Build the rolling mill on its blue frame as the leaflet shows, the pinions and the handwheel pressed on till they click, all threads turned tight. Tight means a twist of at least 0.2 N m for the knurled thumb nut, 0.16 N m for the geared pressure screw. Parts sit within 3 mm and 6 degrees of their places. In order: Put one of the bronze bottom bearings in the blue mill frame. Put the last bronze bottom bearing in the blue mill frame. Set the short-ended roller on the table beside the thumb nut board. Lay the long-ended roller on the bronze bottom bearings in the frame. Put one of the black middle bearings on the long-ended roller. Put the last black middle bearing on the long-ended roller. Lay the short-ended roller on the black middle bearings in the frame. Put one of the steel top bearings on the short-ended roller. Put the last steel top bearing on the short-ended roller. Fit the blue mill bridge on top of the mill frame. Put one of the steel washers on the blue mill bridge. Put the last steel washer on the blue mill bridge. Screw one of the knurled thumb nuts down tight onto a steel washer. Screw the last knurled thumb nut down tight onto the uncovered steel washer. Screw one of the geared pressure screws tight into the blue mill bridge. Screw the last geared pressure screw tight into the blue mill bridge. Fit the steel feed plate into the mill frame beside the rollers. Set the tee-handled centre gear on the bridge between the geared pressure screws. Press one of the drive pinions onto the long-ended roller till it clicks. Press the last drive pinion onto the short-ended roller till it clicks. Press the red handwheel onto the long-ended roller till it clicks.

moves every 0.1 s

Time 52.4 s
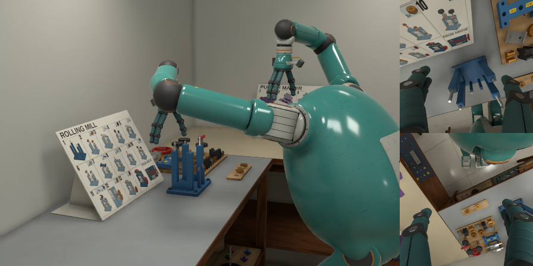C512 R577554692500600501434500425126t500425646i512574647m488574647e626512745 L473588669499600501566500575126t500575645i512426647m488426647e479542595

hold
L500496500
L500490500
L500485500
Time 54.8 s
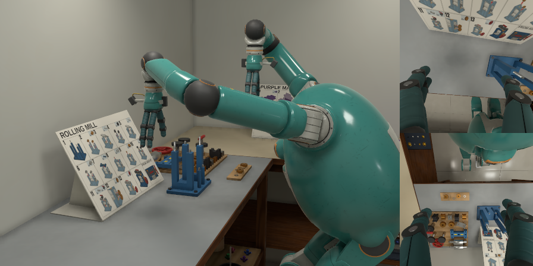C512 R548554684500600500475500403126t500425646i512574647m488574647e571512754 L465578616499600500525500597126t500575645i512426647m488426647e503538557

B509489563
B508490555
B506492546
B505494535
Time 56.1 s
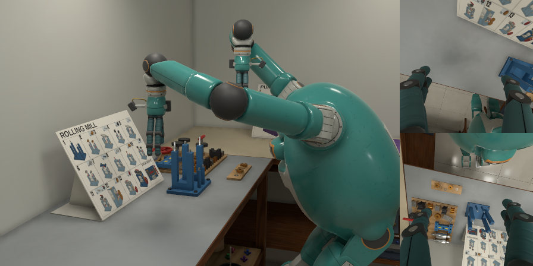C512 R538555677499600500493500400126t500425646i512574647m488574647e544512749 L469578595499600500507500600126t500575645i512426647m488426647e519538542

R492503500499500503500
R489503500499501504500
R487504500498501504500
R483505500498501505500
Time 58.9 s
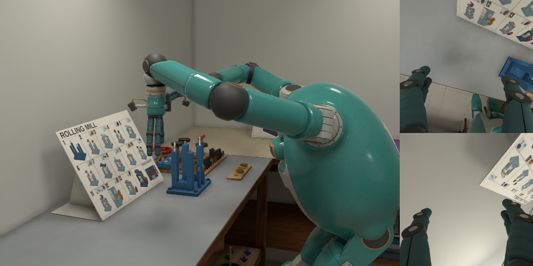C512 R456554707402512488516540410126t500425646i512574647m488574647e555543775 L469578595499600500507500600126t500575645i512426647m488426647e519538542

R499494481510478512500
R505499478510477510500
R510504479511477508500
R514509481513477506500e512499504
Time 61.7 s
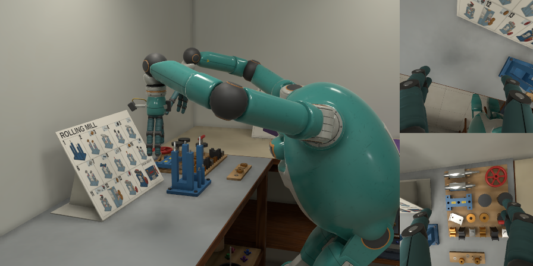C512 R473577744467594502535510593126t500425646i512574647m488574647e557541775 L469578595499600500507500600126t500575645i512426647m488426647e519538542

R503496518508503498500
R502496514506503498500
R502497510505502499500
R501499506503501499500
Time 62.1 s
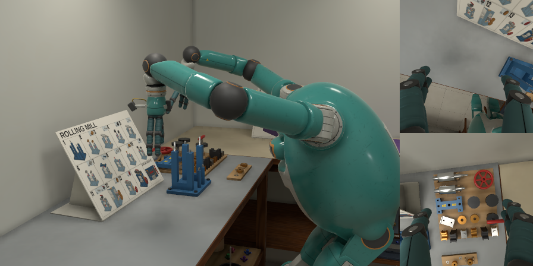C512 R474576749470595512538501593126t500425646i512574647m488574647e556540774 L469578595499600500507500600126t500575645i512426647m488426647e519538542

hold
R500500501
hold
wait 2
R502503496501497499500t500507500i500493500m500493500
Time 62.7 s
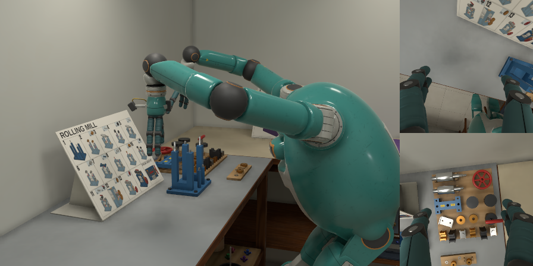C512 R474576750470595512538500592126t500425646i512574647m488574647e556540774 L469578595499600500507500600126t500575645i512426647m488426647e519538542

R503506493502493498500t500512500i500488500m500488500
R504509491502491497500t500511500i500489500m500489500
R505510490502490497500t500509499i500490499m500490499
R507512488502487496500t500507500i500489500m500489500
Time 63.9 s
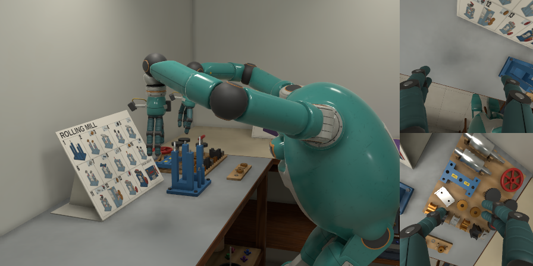C512 R484594731482598507473488595064t500454646i512535647m488535647e552544774 L469578595499600500507500600126t500575645i512426647m488426647e519538542

R509517483501482495500t500509500
R508517483501482495500t500500499i500499500m500499500
R509517483501482496500t500508499i500492499m500492499
R509516483500482496500t500504500i500499500m500499500
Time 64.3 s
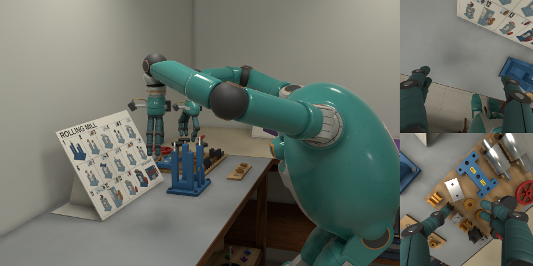C512 R488601724486599505447488584055t500460645i512533647m488533647e549547772 L469578595499600500507500600126t500575645i512426647m488426647e519538542

R509516482500482496500
R508517482500481496500t500502500i500503500m500503500
R509517483500481496500
R509516484500482496500
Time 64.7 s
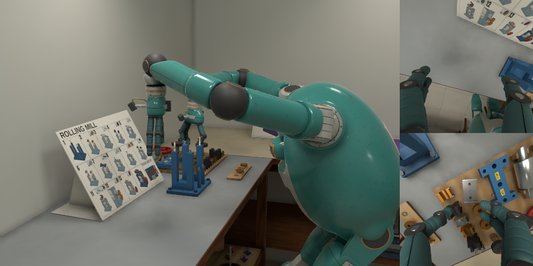C512 R492609716491600503424492565050t500466645i512532647m488532647e546550771 L469578595499600500507500600126t500575645i512426647m488426647e519538542

R508516484500483496500
R508515484499484497500
R508514485499484497500
R506511488499487497500
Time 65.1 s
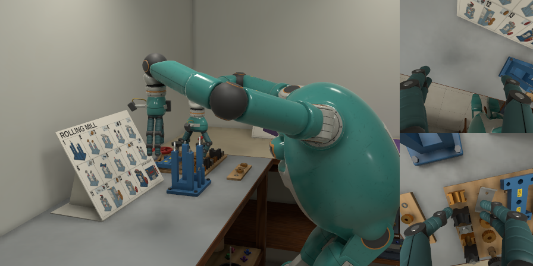C512 R496615709496600501410496544050t500466645i512533647m488533646e542554769 L469578595499600500507500600126t500575645i512426647m488426647e519538542

R504509490499490498500e494503496
R504507493499492499500e496499496
R503506494500494499500e496501497
R501503496500497499500
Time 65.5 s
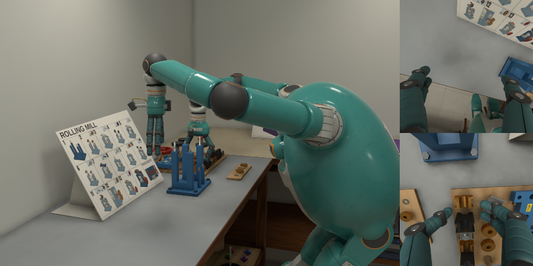C512 R498618706498600500405498532050t500466645i512533647m488533646e540554767 L469577595499600500507500600126t500575645i512426647m488426647e520538542

R501502499
hold
hold
R500506500
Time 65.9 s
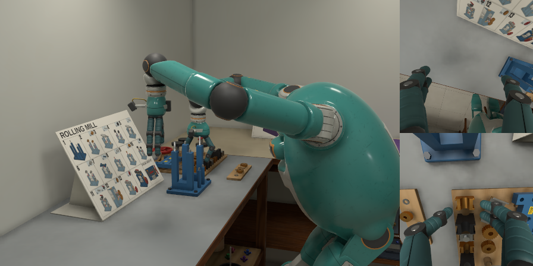C512 R498619705499600500405499531050t500466645i512533647m488533646e540555767 L469578595499600500507500600126t500575645i512426647m488426647e519538542

R500512500
R501516500500501500500
R501516500
R500514500
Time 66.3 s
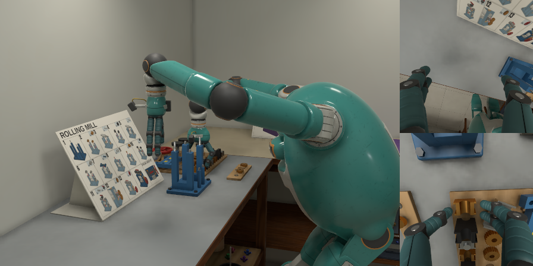C512 R498625705499600500405499532050t500466645i512533646m488533646e539558767 L469578595499600500507500600126t500575645i512426647m488426647e519538542

R500510500
R500505500
hold
hold
Rt500508500i500492500m500492500
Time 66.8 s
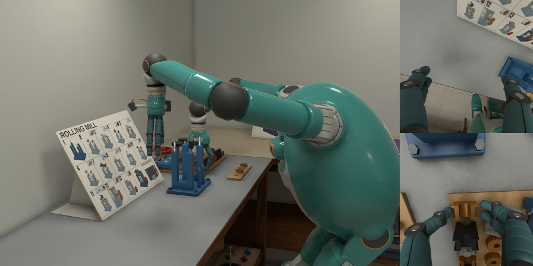C512 R498628705499600500405499532050t500466645i512533646m488533646e539559767 L469578595499600500507500600126t500575645i512426647m488426647e519538542

Rt500512500i500488500m500488500
Rt500508500i500492500m500492500
Rt500506499i500495499m500495499
Rt500515494i500489496m500489496
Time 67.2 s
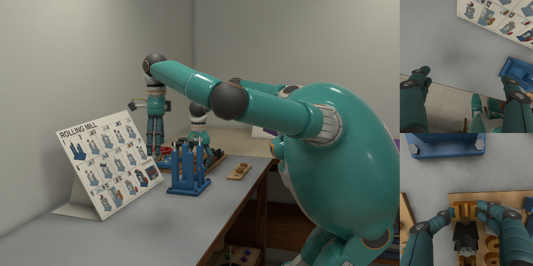C512 R498628705499600500405499532037t500473646i512526647m488526647e539559767 L469578595499600500507500600126t500575645i512426647m488426647e519538542

Rt500525490i500481494m500482494
Rt500525489i500481493m500481493
Rt500526489i500479493m500479493
Rt500526490
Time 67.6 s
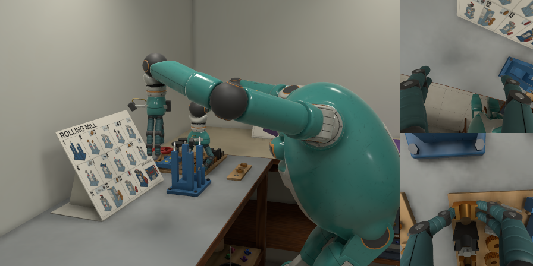C512 R498628705499600500405499532034t500475645i512525646m488525646e539559767 L469578595499600500507500600126t500575645i512426647m488426647e519538542

Rt500525490
hold
R500494500
R500485500
R501473497
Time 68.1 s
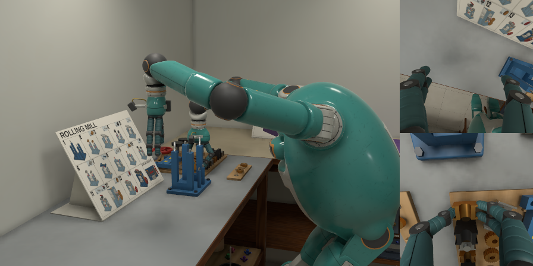C512 R498623705499600500405499532034t500475645i512525646m488525646e539558767 L469578595499600500507500600126t500575645i512426647m488426647e519538542

R503461494
R505455488
R508454481e492479490
R511457474
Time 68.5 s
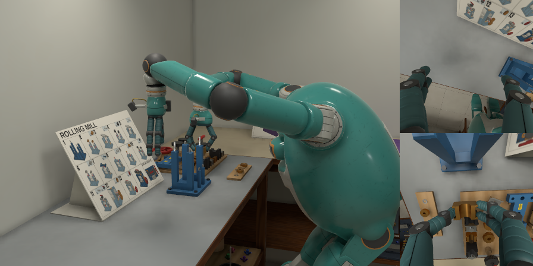C512 R501604699499600500405499532034t500475645i512525646m488525646e538550765 L469578595499600500507500600126t500575645i512426647m488426647e519538542

R514462468
R516466464
R517468463
R517469461
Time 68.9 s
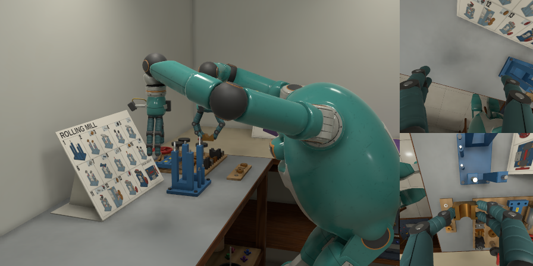C512 R509589683499600500405499532034t500475645i512525646m488525646e530543755 L469578595499600500507500600126t500575645i512426647m488426647e519538542

R518471460e482479468
R519478458e483479465
R520488456500500500500
R518506460
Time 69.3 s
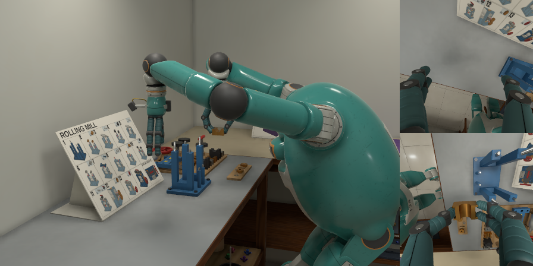C512 R518582664499600500405499532034t500475645i512525646m488525646e522535740 L469578595499600500507500600126t500575645i512426647m488426647e519538542

R513527468
R508542480
R505549490
R502551496e492527497
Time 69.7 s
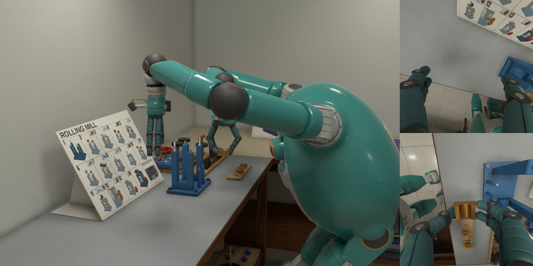C512 R521601656499600500405499532034t500475645i512525646m488525646e516543730 L469578595499600500507500600126t500575645i512426647m488426647e519538542

R501552499e494527499
R500550500e495528500
R500546500e496528499
R500538500e497524499
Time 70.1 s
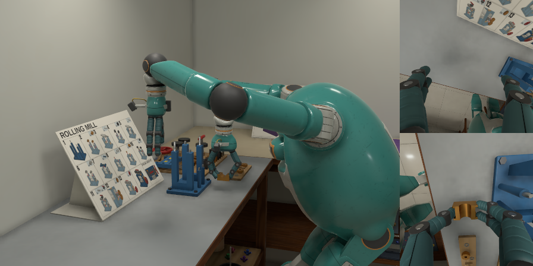C512 R521623656500600500405500532034t500475645i512525646m488525646e513555730 L469578595499600500507500600126t500575645i512426647m488426647e519538542

R500526500e499516500
R500514501500500500500
R500504500
hold
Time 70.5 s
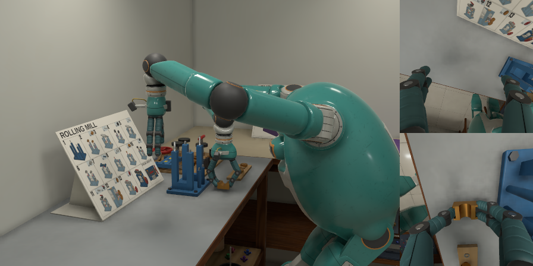C512 R521628656500600500405500532034t500475645i512525646m488525646e513560729 L469578595499600500507500600126t500575645i512426647m488426647e519538542

hold
hold
R500501500
R500503500
R500505500
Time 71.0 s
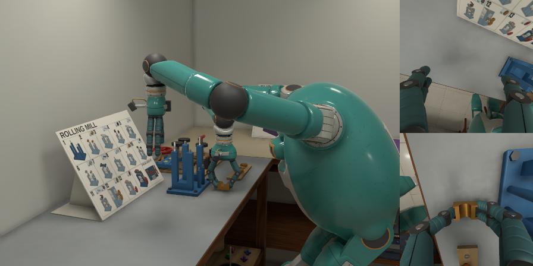C512 R521629656500600500405500532034t500475645i512525646m488525646e513560729 L469578595499600500507500600126t500575645i512426647m488426647e519538542

R500505500
R500505500
R500505500
R500500500
R500499500
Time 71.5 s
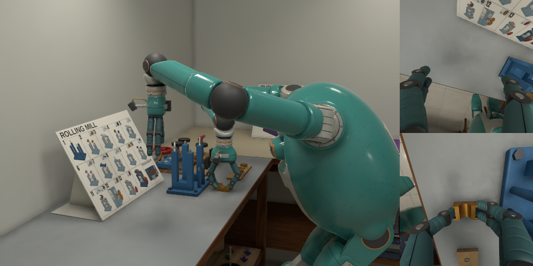C512 R521631656499600500405499532034t500475645i512525646m488525646e513562729 L470578595499600500507500600126t500575645i512426647m488426647e519538542

hold
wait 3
Rt500524491m500480493
Rt500512497i500490498m500490498
Rt500499500i500500501m500500501
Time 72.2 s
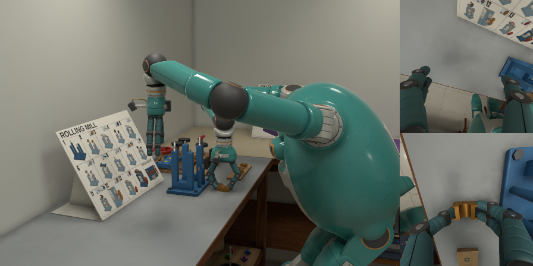C512 R521631656499600500405499532034t500474645i512526646m488525646e513562729 L469578595499600500507500600126t500575645i512426647m488426647e519538542

Rt500499500i500502500m500502500
Rt500498500i500503500m500503500
Rt500497499i500504499m500504499
Rt500494500i500505500m500505500
hold
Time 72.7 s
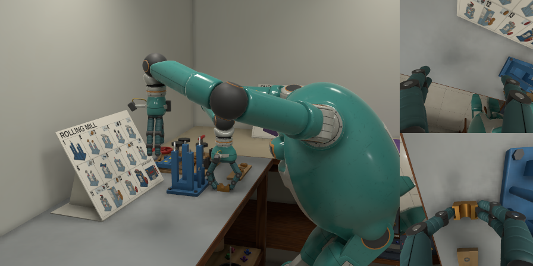C512 R521631656499600500405499532045t500469645i512531646m488530646e513561729 L469578595499600500507500600126t500575645i512426647m488426647e519538542

Rm500503500
R500499500
R500491500i500501500
R500484500500502500500t500503500i500496500m500496500
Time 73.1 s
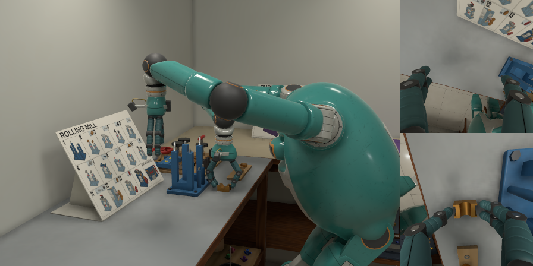C512 R521628656499600500405500532049t500467645i512532647m488532646e513561729 L469578595499600500507500600126t500575645i512426647m488426647e519538542

R500486500500512500500t500504500i500495500
R500492500500523499500m500495500
R500494500501528499500i500498500m500499500
R500495500501530499500t500510498i500493498m500493498
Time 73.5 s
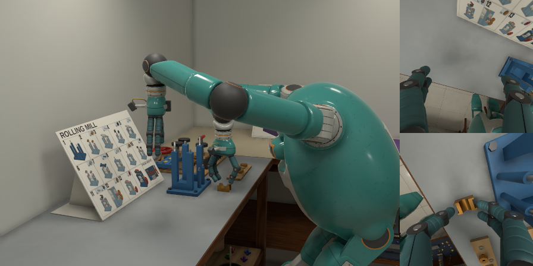C512 R521624656501600501422500563041t500470645i512528647m488528646e513558729 L469578595499600500507500600126t500575645i512426647m488426647e519538542

R500495500501531500500t500502500i500498500m500498500
R499495500501531500500t500508499i500492499m500493499e500493499
R499496500501530500500t500497501i500502501m500502501
R500497500501529500500t500497501
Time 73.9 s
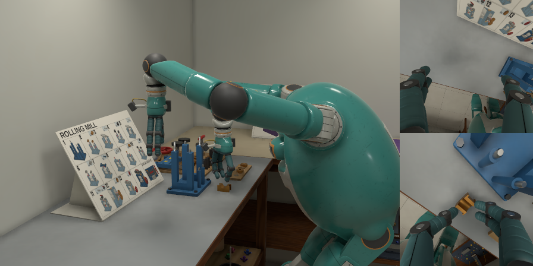C512 R521622656502600501458500591031t500475645i512523646m488524646e513556729 L469578595499600500507500600126t500575645i512426647m488426647e519538542

R500498500501527500500
R500499500501524500500
R500499499501519500500
R500500499501514500500i500501500
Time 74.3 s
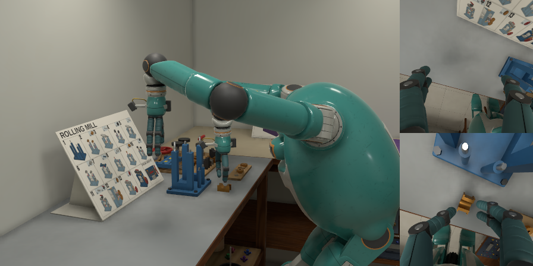C512 R521622656502600502490498600037t500472645i512526647m488527646e513556729 L469578595499600500507500600126t500575645i512426647m488426647e519538542

R500500500501514500500
R500501500501516500500
R500502499501518500500
R500503499501520500500
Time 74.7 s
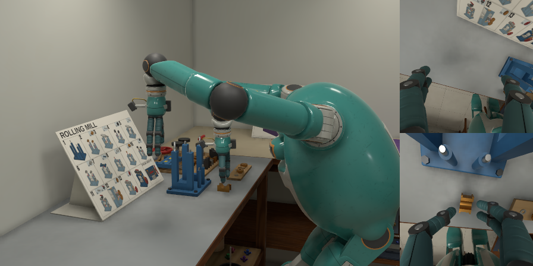C512 R521622656503600503516497599038t500472645i512527647m488527646e513556728 L469578595499600500507500600126t500575645i512426647m488426647e519538542

R500502500501518500500e500498499
R500502500500513500500
R500501500500507500500
hold
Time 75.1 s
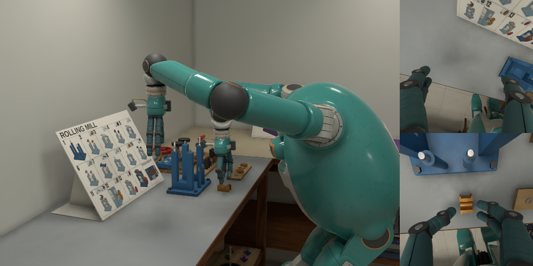C512 R521623656504600502532496595038t500472645i512527647m488527646e513556728 L469578595499600500507500600126t500575645i512426647m488426647e519538542

hold
R500506499
R501512499
R501514500
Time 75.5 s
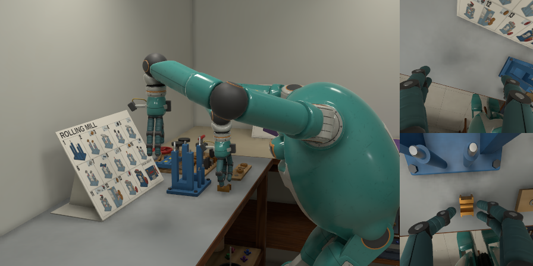C512 R521626656504600503532496595038t500472645i512527647m488527646e512558727 L469578595499600500507500600126t500575645i512426647m488426647e519538542

R501513500500500501500
R501511500
R501509500
R500506500
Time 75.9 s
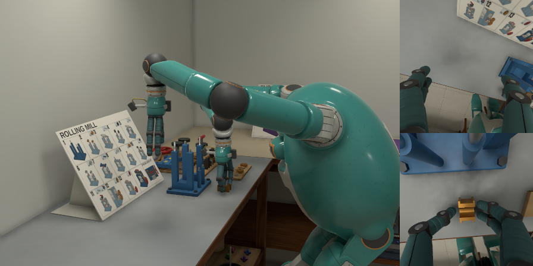C512 R521631656503600503532496595038t500472645i512527647m488527646e512561727 L469578595499600500507500600126t500575645i512426647m488426647e519538542

hold
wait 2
R500501501
R500503501
R501505500
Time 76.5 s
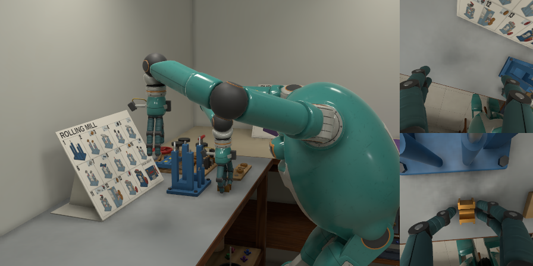C512 R521631656503600502532497595038t500472645i512527647m488527646e512561727 L469578595499600500507500600126t500575645i512426647m488426647e519538542

R500500500
hold
hold
hold
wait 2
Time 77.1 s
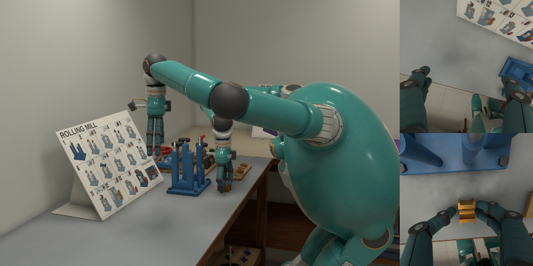C512 R521631656503600503532497595038t500472645i512527647m488527646e512561727 L469578595499600500507500600126t500575645i512426647m488426647e519538542

Rt500503500i500497500m500497500
Rt500511500i500488500m500489500
R500500500500501499500t500509500i500492500m500492500
Rt500507498i500495499m500495499
R500500500500500500500t500513494i500490496m500490496
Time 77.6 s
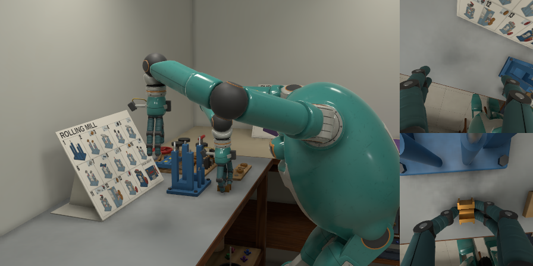C512 R521631656504600502533496594025t500479646i512521647m488521647e512561727 L469578595499600500507500600126t500575645i512426647m488426647e519538542

Rt500523489i500483493m500483493
Rt500523489i500481492m500482493
Rt500524489i500480492m500481493
R500498500
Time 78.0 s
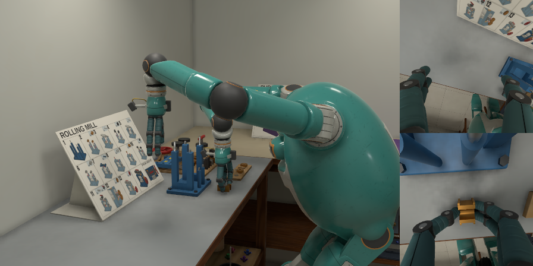C512 R521631656504600503533496594022t500481644i512520646m488520646e512561727 L469578595499600500507500600126t500575645i512426647m488426647e519538542

R500490500
R500480500m500481493
R498467501
R495457503
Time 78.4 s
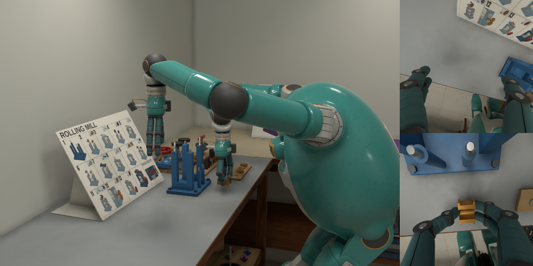C512 R521623656503600502533497594022t500481644i512520646m488520646e513557728 L469578595499600500507500600126t500575645i512426647m488426647e519538542

R491451506
R488451509
R484453511
R481455513e510474510
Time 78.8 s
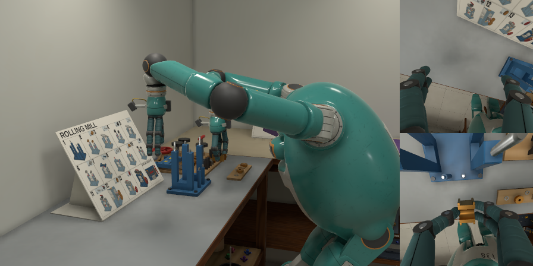C512 R516602659503600502533497594022t500481644i512520646m488520646e516545733 L469578595499600500507500600126t500575645i512426647m488426647e519538542

R478456515501499500500
R476457517
R476458517
R475459517
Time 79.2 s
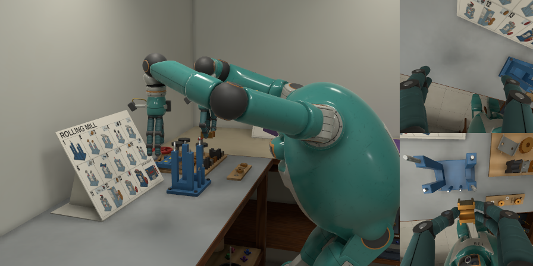C512 R506583667503600503532496595022t500481644i512520646m488520646e520537737 L469578595499600500507500600126t500575645i512426647m488426647e519538542

R473463519e511477504
R472473520e510481504
R479500515e503499505
R488527509e498514507
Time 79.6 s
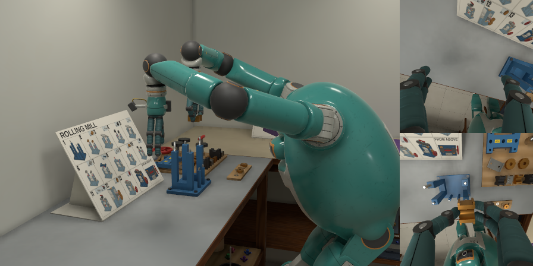C512 R495573674503600503532496595022t500481644i512520646m488520646e523531738 L470578595499600500507500600126t500575645i512426647m488426647e519538542

R494529504500499501500e498513506
R498521501
R501509499
hold
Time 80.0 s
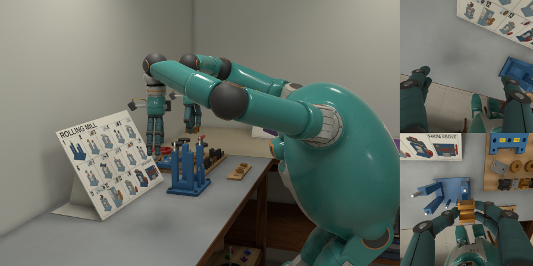C512 R493583675503600503531496595022t500481644i512520646m488520646e522536740 L469578595499600500507500600126t500575645i512426647m488426647e519538542

hold
hold
R499506500500501499500
R499512499
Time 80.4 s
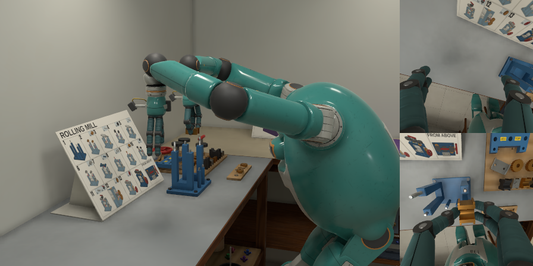C512 R493585675503600503532496595022t500481644i512520646m488520646e522536740 L469578595499600500507500600126t500575645i512426647m488426647e519538542

R499516499501501499500
R500517499
R500516500
R500512500
